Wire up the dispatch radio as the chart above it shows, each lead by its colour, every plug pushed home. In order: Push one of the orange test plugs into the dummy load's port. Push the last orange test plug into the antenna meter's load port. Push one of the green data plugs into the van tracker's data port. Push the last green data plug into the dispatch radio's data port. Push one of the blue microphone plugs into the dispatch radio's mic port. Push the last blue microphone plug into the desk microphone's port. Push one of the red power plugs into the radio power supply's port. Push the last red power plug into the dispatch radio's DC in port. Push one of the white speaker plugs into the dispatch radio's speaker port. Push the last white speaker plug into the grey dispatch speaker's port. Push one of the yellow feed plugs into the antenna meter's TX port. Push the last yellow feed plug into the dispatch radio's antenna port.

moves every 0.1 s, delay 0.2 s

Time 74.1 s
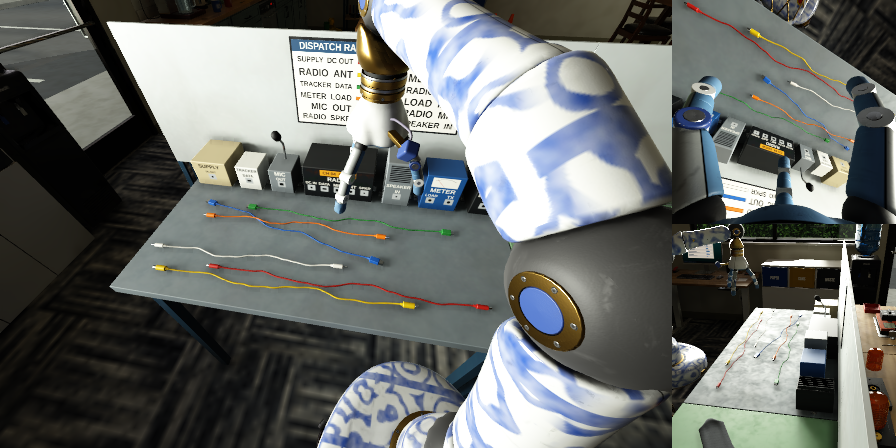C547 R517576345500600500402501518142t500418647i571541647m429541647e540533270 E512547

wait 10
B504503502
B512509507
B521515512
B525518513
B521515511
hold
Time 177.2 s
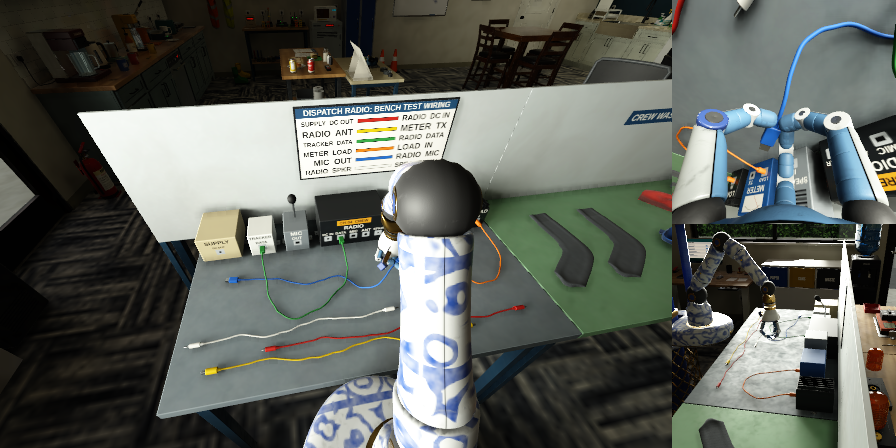C542 R544660385513598515441496580004t500483633i504500632m494506634e530547313 E490542

R468501521508463496500
R469503521508464497500
R472506520507467498500
R475508520507471498500
R481509517505478499500
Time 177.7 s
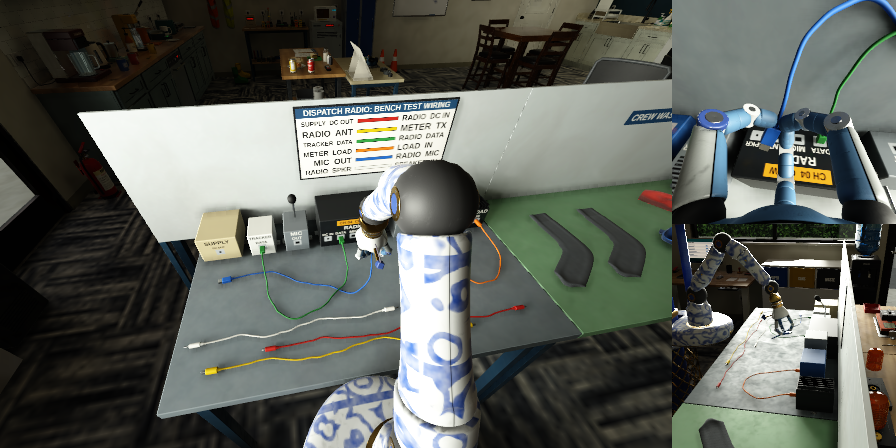C542 R526661396504594533403496525004t500483633i504500632m494506634e530548314 E490542

R487511513504485499500
R492512512503490500500
R494514511502494500500
R496518511
R497520511500499500500
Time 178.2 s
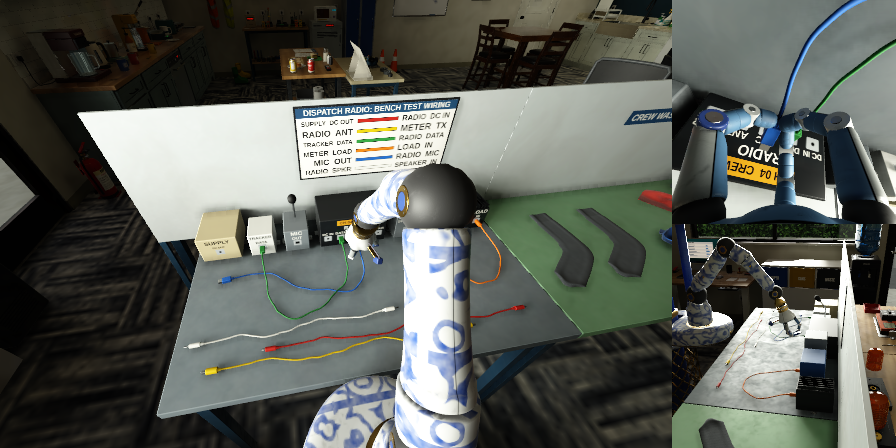C542 R518667404494592540400497493004t500483633i504500632m494506634e534553320 E490542

R498519510
R499516508
R499509505
hold
R501500500t500506497i494499496m507493494
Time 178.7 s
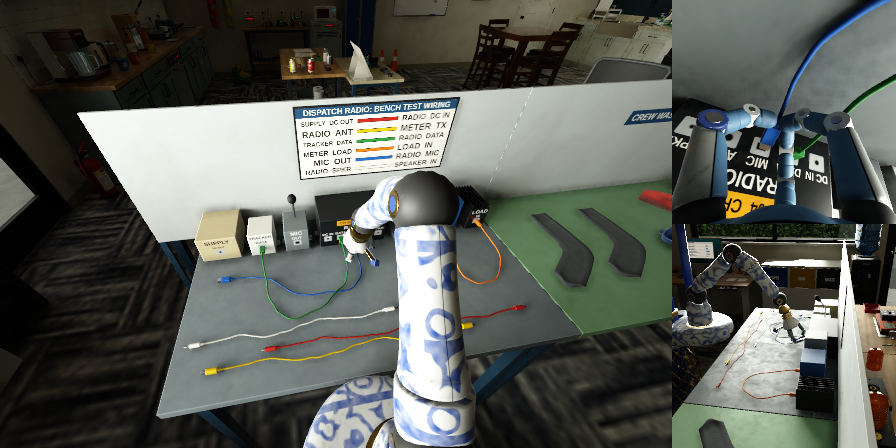C542 R516676409494592539400497491004t500483633i504500632m494506634e533560328 E490542

hold
Rt500507496i493498495m509492493
Rt500505497i495499497m506493495
R500499502
R500499505499501499500
R500499506498501498500
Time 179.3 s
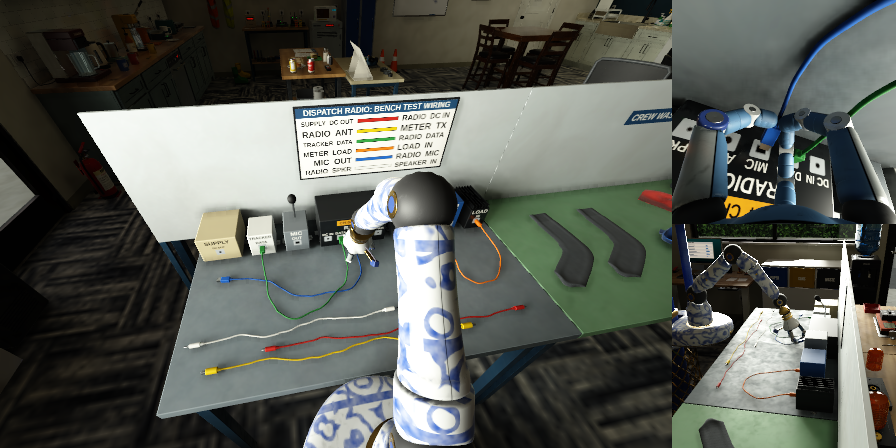C542 R516677409494592540400497491004t500483633i504500632m494506634e533561329 E490542

hold
hold
hold
hold
hold
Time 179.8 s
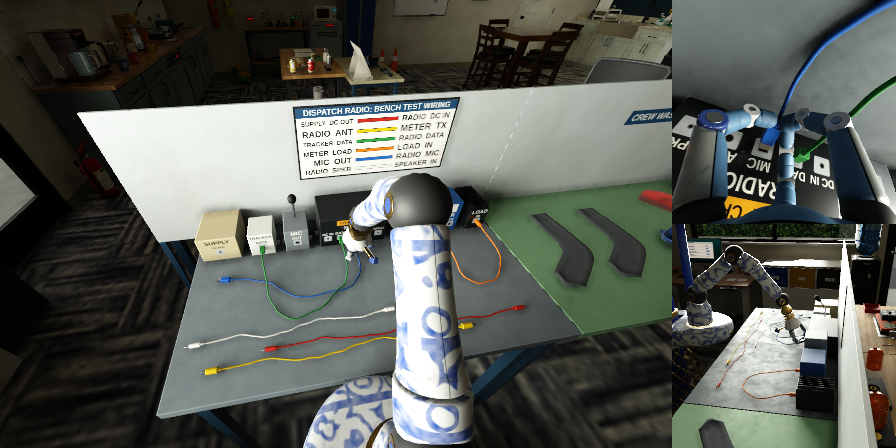C542 R516676411496592538400499492004t500483633i504500632m494506634e532562330 E490542

R499499501
R499499502500499500500
R499500503
R499501504
R499500505
R499500505
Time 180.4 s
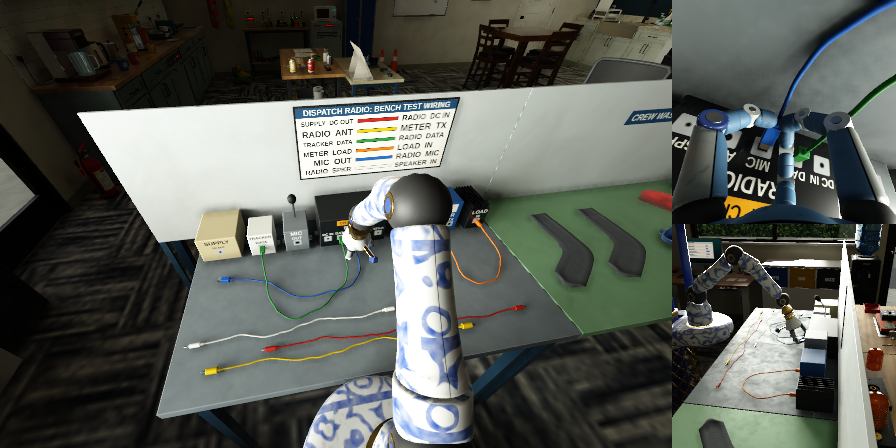C542 R516676412496592538400499491004t500483633i504500632m494506634e532562330 E490542

R499500504
R499499504
R500497503500500501500
R500495503
R500494503500500502500
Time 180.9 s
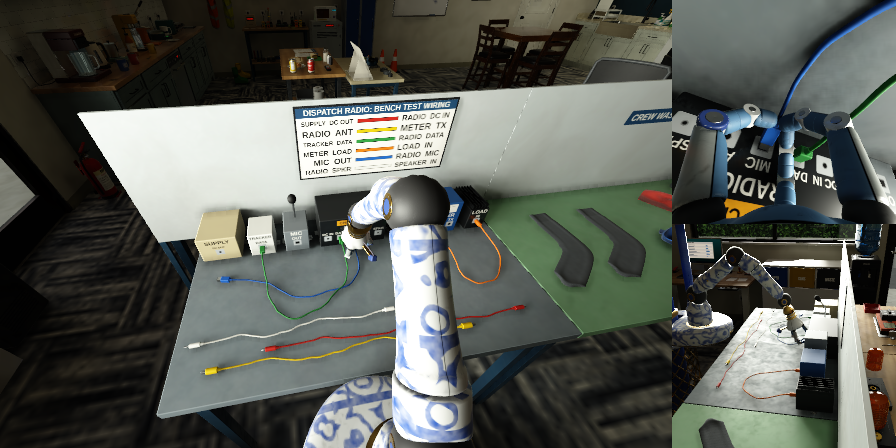C542 R515677414496592538400499491004t500483633i504500632m494506634e532564331 E490542

R500493503499499503500
R500492503500499504500
R500491503500500504500
R500492503500500503500i494499497m506493494
R500493503500500503500t500506497i494499496m507492494
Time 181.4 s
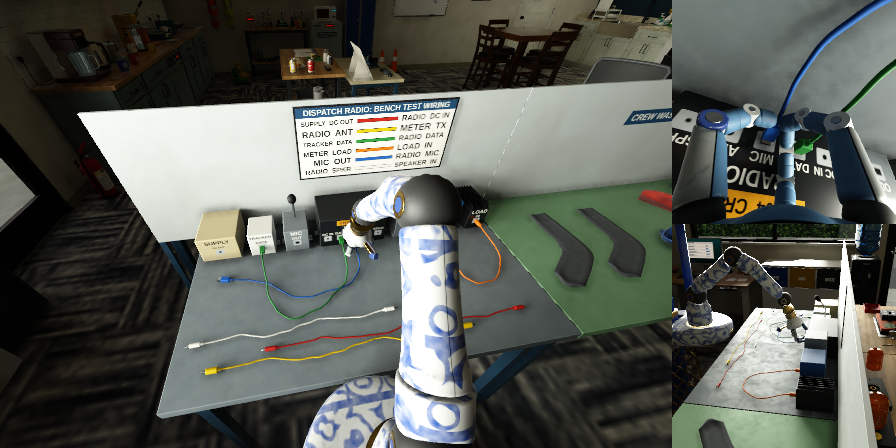C542 R515675413492593536401495491004t500483633i504500632m495506634e535563331 E490542

Rt500507497i493498496m508492493
R500497503t500507496i492498495m509492492
Rt500508495i492498494m509491491
Ri491497493m510491491
Rt500509495i490497493m511490490
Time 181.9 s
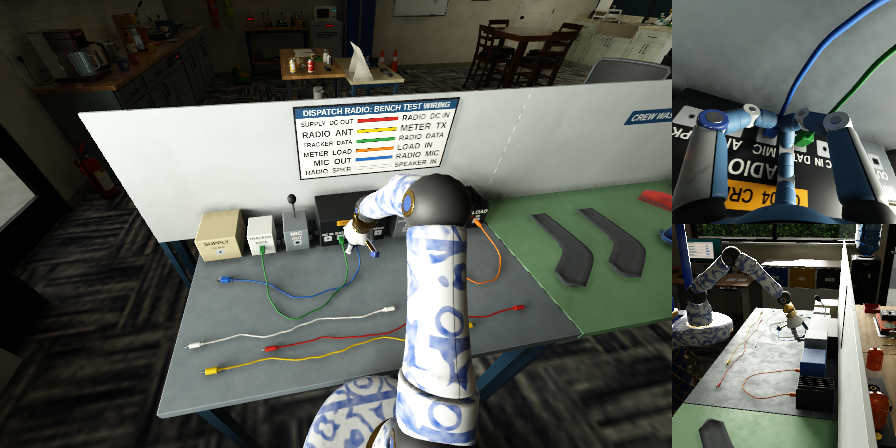C542 R515672414488593536401491492003t500483633i504500632m495507634e539563330 E490542

R499498502503499499500i490497492
R499498502507499498500t500510494i489496491m512490489
R498499503508500500500i488496491m512489488
R499499505507500503500t500511494m513489488
R499499507505500500500t500511493i487495489m513489487
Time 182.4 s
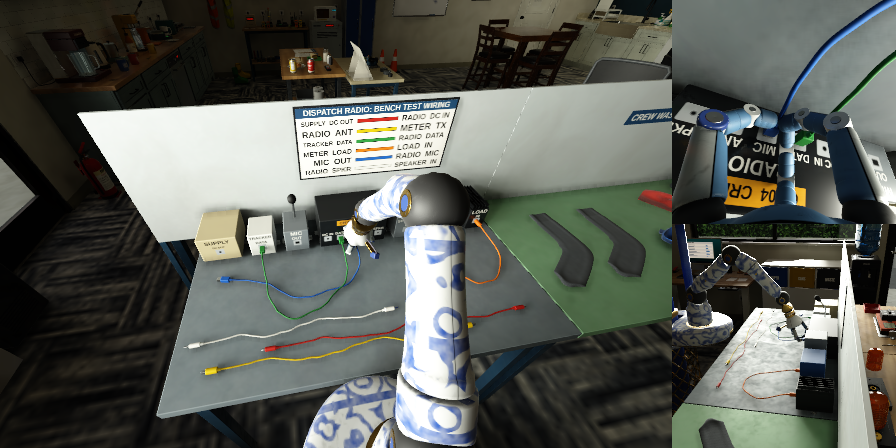C542 R515672414489591541401493491003t500483633i504500632m495506634e537561329 E490542

R498498508504500494500t500512493m514488487
R496498509502499496500i486495488m514488486
R497497511500499504500t500513492
R498497513500499504500i485494487m515487485
R497498512502499496500i484494487
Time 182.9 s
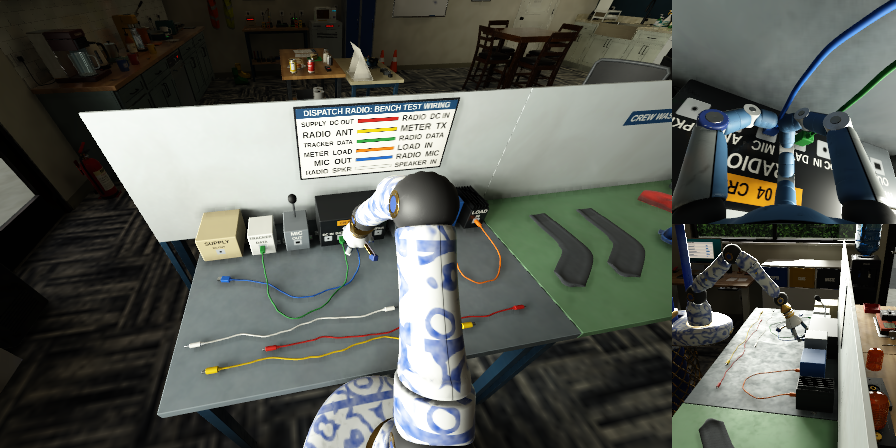C542 R515672415491589545401495491002t500483632i504500631m496506633e534561329 E490542

R499500501500500500500t500513492
hold
hold
R499500501
hold
